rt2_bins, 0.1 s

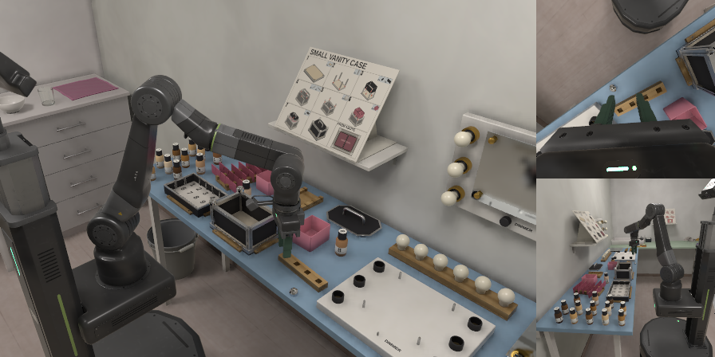R 321 -445 130, 0 1 -100, 52 85 1, 38. Base. Camera -386 -1127 908, 60 63 -50, 73 -69 0

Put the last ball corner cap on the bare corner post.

0 127 121 114 128 128 128 168 128 128 128
